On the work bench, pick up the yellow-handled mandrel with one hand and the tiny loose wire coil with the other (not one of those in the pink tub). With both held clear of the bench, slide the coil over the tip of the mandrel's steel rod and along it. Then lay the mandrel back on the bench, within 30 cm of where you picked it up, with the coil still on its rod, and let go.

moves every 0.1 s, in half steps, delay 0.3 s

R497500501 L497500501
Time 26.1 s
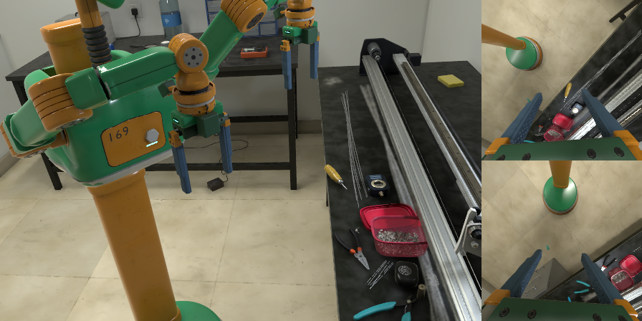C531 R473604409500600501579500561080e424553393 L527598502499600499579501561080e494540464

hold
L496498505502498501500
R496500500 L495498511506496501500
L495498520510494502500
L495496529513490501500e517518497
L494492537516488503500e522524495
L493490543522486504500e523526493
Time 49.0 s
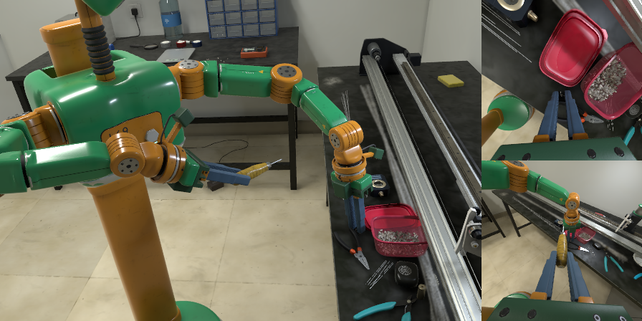C531 R489606414572553545553500416019e397568371 L549661433513599492562486423012e514586479

L496500501502500501500
L498498501505500504500
L498498501514500510500
L498498501519500514500
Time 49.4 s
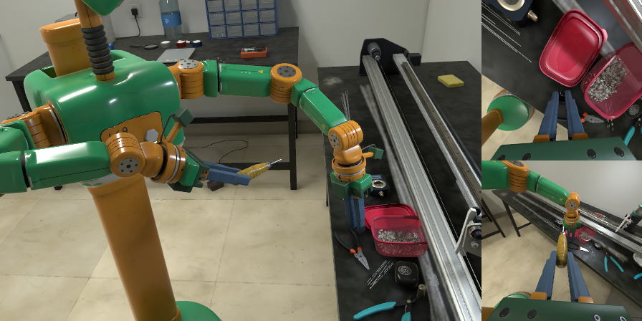C531 R489606414572553545553500416019e397568371 L549661433513599492562486423012e514586478

L496498501514500510500
hold
L496498501
hold
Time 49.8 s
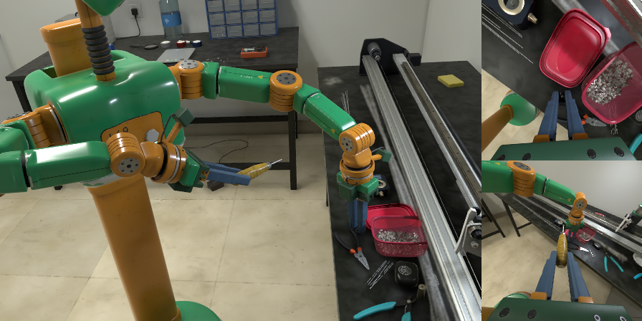C531 R489606414572553545553500415019e397568371 L549661433504600503562499422013e513588468

hold
hold
hold
L496498501
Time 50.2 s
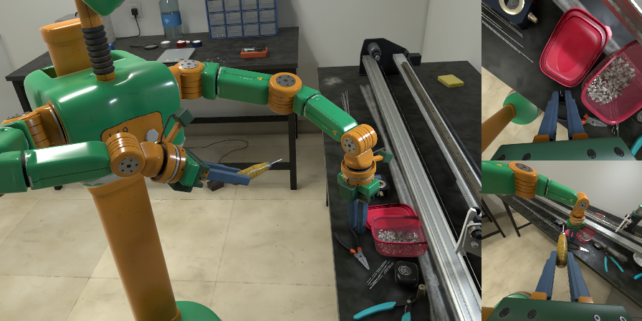C531 R489606414571553545554500416019e397568371 L549661433504600503562500422013e513588468

hold
hold
L496498501500500500488
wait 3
L498502501
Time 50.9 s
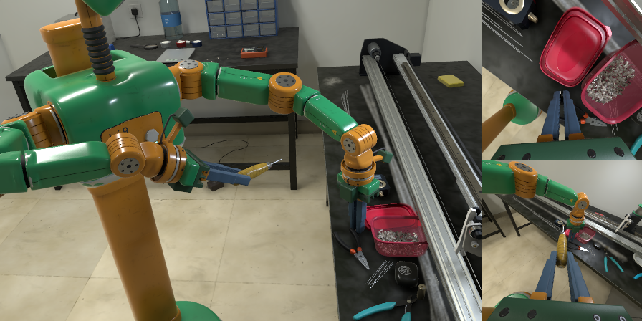C531 R489606414572553545553500415019e397568371 L549661433504600503562500422004e513588468

hold
hold
hold
hold
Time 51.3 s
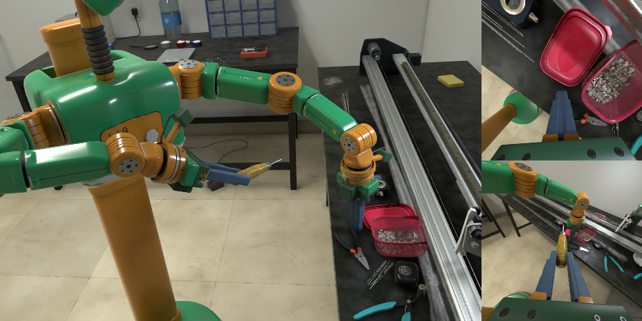C531 R489606414572553545553500415019e397568371 L549661433504600503562500422000e513588468

hold
L498494501
L498492501
L496492501
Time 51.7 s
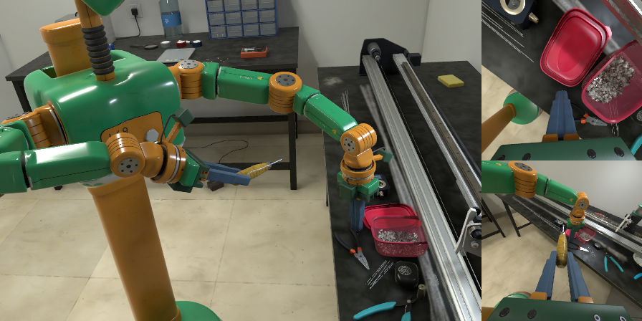C531 R489606414572553545553500415019e397568371 L549661433504600503562500422000e513587468

L496496501500500500512
hold
hold
hold
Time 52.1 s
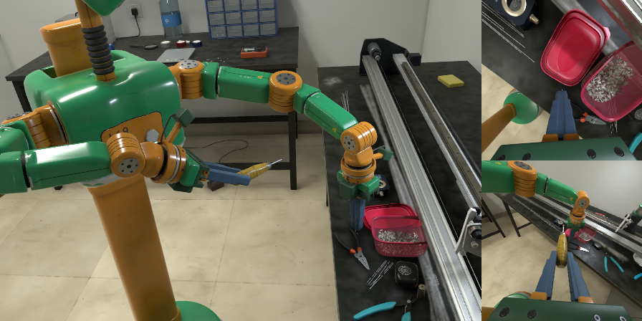C531 R489606414571553545553500416019e397568371 L549660433504600503562500422000e513587468

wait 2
L496498501500506500500
L498498501500514500500
L498498501501522498500
L498498501501530498500
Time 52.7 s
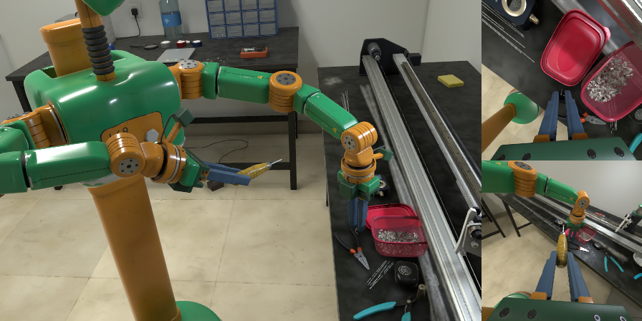C531 R489606414572553545553500416019e397568371 L549660433504600503562500421012e513587468

L498498501500536500500
L498500499502534501500
L498502499500524500500
L496504501500514500500
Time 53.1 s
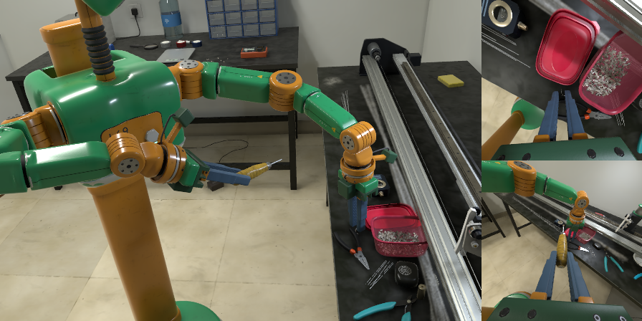C531 R489606414572553545553500416019e397568371 L549660433505600502546500411012e513587469

L496506501500506500500
L496504501
hold
L497500503
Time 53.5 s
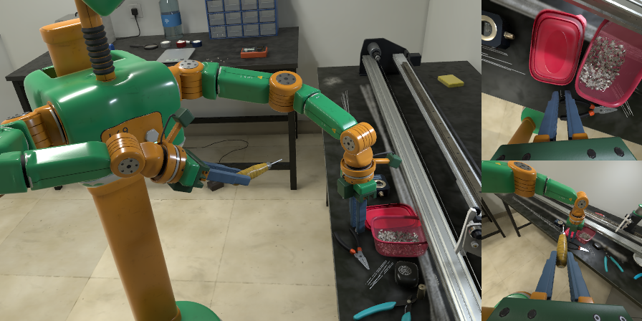C531 R489606414572553545553500415019e397568371 L549661433505600502531500405012e513587469

hold
hold
L496498501500500500495
hold
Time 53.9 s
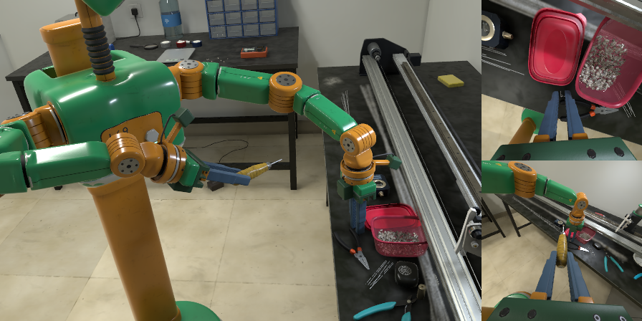C531 R489606414572553545553500416019e397568371 L549661433505600502531500405012e513588469

hold
hold
hold
hold
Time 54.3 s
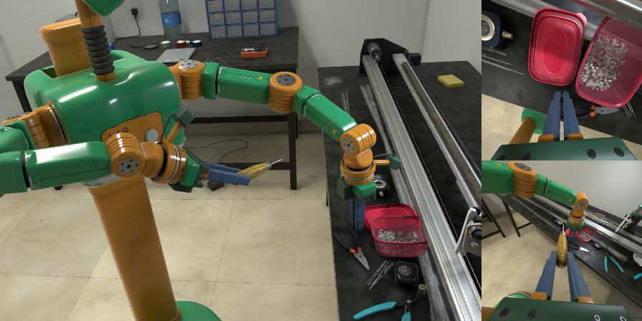C531 R489606414572553545553500416019e397568371 L549661433505600502531500405005e513588469

L498498501501500498495
hold
hold
hold
hold
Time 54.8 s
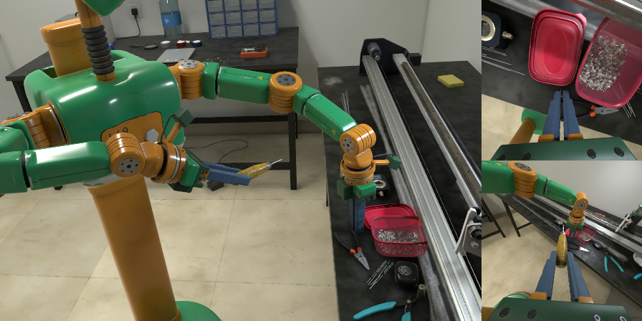C531 R489606414572553545553500415019e397568371 L549661433505600502531500405004e513588469

hold
R494498500 L496484501
R492496500504500501500 L496464501
R486492498506498502500 L496438501
R481488494508498502500 L493420502499500502500
R473484492512498501500 L481420501501494511500
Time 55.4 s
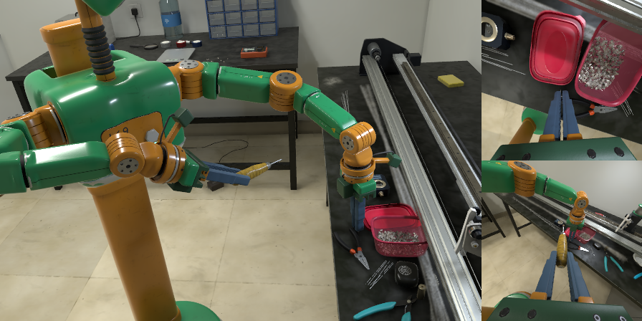C531 R489606414571553545554500416019e397568371 L549659433505600502531500405003e513587469

R469482491516498503500 L465430498501488519500
R467480490517498505500 L452440494501484525500
R467480490517496505500 L445444494502480530500
R467478490515496505500 L441446495501480532500
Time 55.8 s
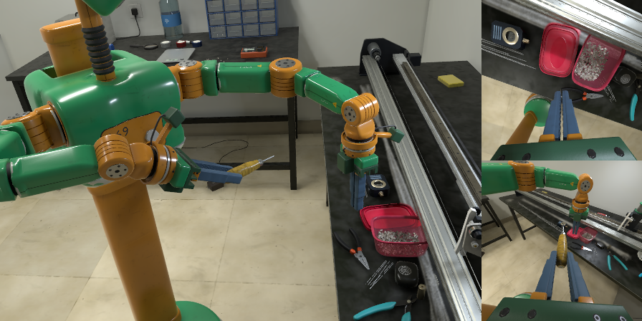C531 R484603412570551550554507416019e393570370 L547643433501600502533501406003e514580472

R467478490515498505500 L439446495501480534500
R467478490518498503500 L439446495503478534500
R465480490518496503500 L437446494503478534500
R466480488517496505500 L437446494501480534500
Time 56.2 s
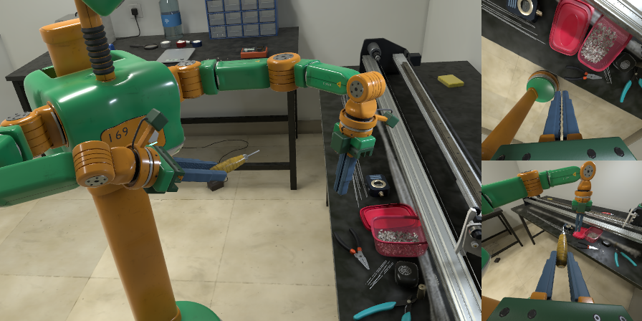C531 R477598410567546558555521419019e386574369 L535629431477597500546511412003e513575468

R468478489515496505500 L439446495501480534500
R471480492515498505500 L441444495500478535500
R475484493513498504500 L440444493500478535500
R479486494510498503500 L442444493501478534500e499472512
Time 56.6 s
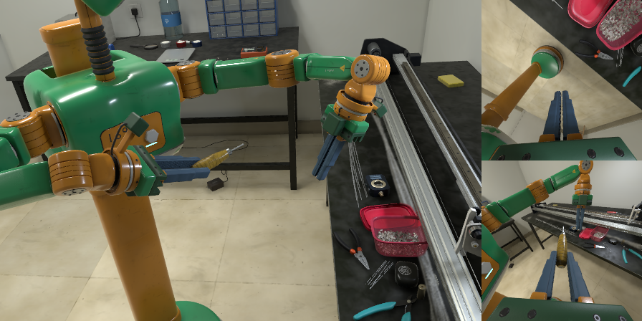C531 R471594407565541564556531424019e382576370 L525619430457590496555522419003e513573467

R483488495508498502500 L442442491501478534500e499480518
R486492498506498502500 L442440491499478533500
R492496500504500501500 L444442492498480535500
L444442492500480535500
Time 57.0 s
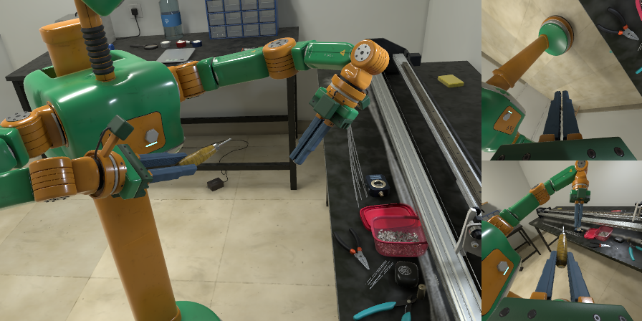C531 R466590405563537569556540427019e378577370 L513607428438578489560537429003e513568469

L444442492500478535500
R498500501 L445442490501478534500
L448448487501480534500
L448466478498484529500
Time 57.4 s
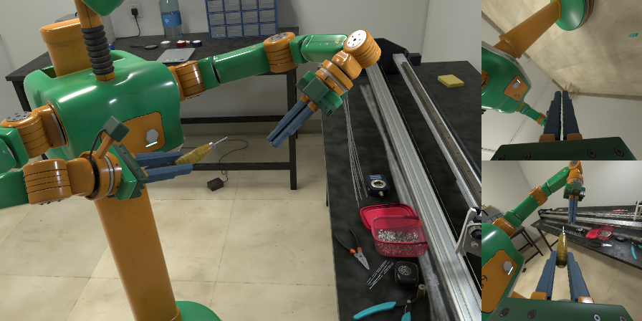C531 R465590405562536570556542429019e377577370 L502594426424561478560551438003e513567476

L452486473500486523500
L463496477499490516500
L475498484499494510500
L487500494
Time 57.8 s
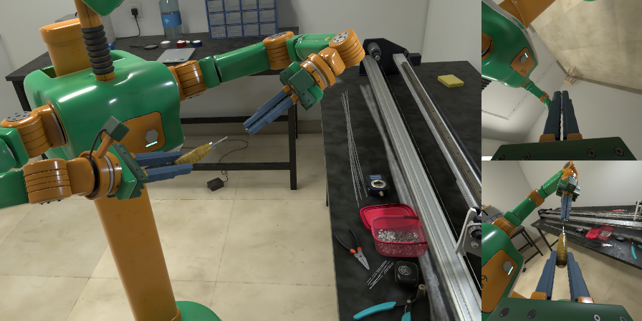C531 R465590405562536570556542428019e377577370 L489586422416543466555565447003e514569485

L494500498499498502500
hold
hold
hold
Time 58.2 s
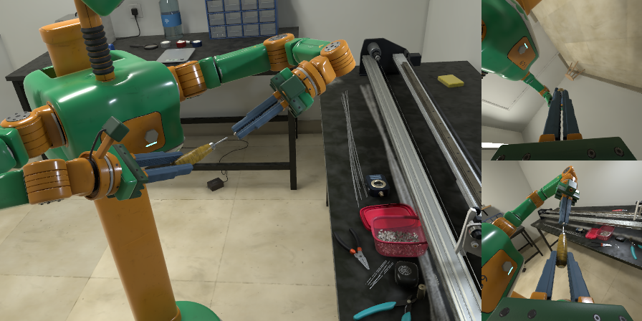C531 R465590405562536570556542428019e377577370 L486585420415539464553567448003e514570486

hold
L494500500502502499500
L492500500
L488500497503504497500
L485498495504506495500
L487498496
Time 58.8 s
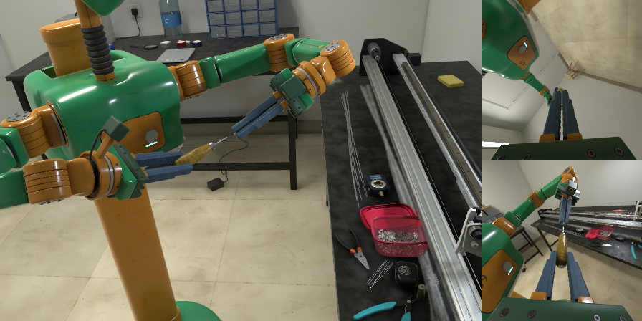C531 R465590405562536570556542428019e377577370 L486585419415539464553567448003e514570486

L492500498501502498500
L496500501501502498500
hold
hold
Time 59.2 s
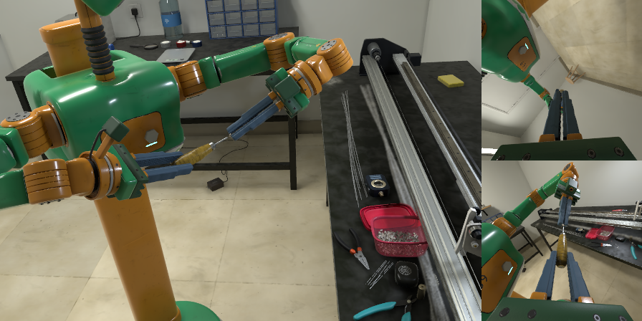C531 R465590405562536570556542428019e377577370 L484585418415542468553567448003e514569484

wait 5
L500502500
L501502498
hold
hold
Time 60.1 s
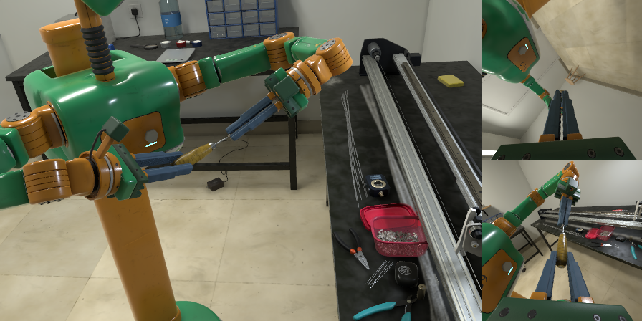C531 R465590405562536570556542428019e377577370 L484585418415543469553567448003e514569483

hold
L496500501
L494502498
L492502498
hold
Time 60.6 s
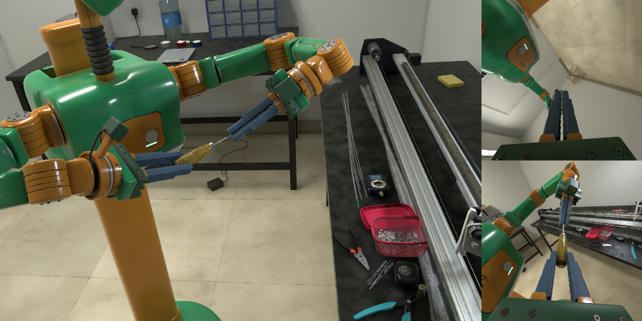C531 R465590405562536570556542428019e377577370 L484586418415543469553567448003e514569483

L496498501
hold
hold
hold
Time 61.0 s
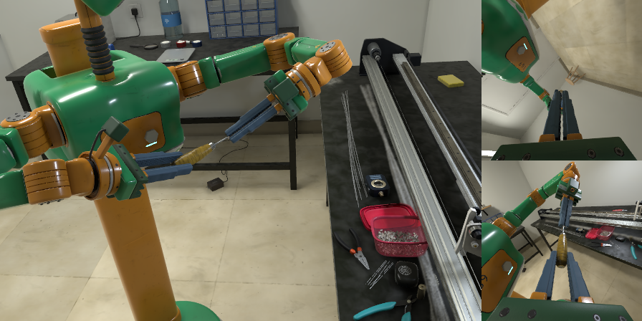C531 R465590405562536570556542428019e377577370 L483586417415543469553567448003e514569482

L496500501
hold
L496502501
hold
L498502499
L499500498
L496498499
hold
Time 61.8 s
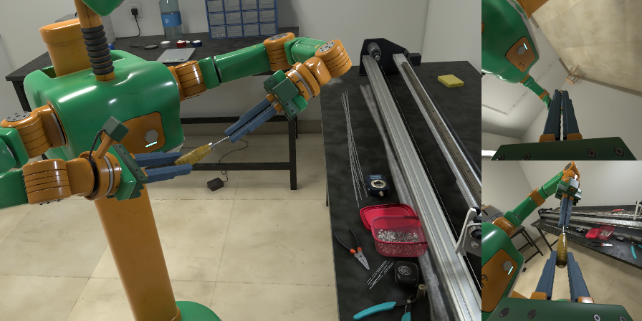C531 R465590404562536570556542428019e377577370 L483586417415543469553567448003e514569482

L495498503
L495498503
L495500503
L495502503
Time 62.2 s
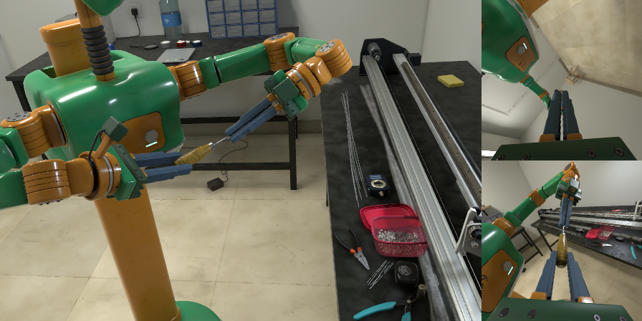C531 R465590404562536570556542428019e377577370 L483586417415543469553567448003e514569482

L496502501
L498504499
L499502498
L499500498
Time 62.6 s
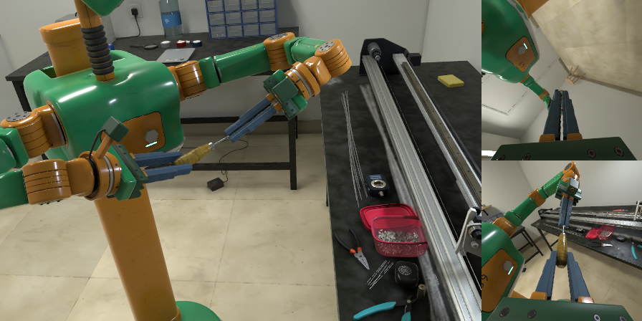C531 R465590405562536570556542429019e377577370 L483586418415543468553567448003e514569483

L496496499
hold
L494498500
L494502500
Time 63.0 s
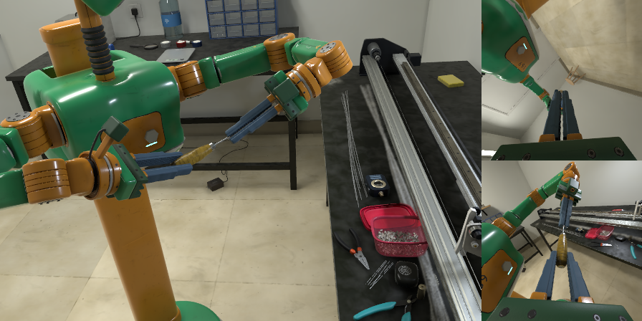C531 R465590404562536569556542428019e377577370 L484586417415543469553567448003e514569482

L492502500
hold
L492500500
hold
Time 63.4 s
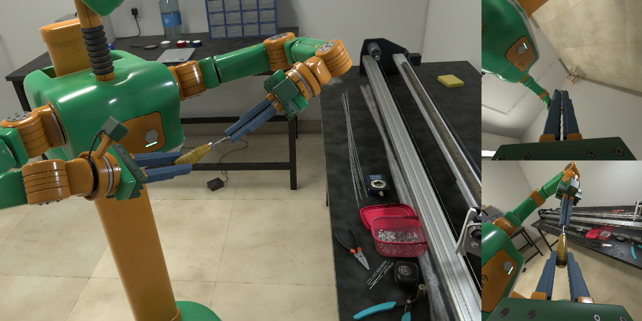C531 R465590404562536570556542428019e377577370 L483586417415543469553567448003e514569482

hold
L496500499
L498500501
L498500501
